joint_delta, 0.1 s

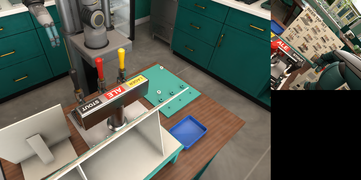R joints 84 4 27 86 27 67 -56, 354 -309 416, -1 0 -100, 99 -12 -1, 33, tips 13 18 104, 20 64 105, 5 64 105. Torso joints 553. Base. Camera 968 -458 747, -54 46 -71, 63 77 2

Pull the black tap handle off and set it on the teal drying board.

R430534529510444405598510t499493500i500504500m500503500 B500500500
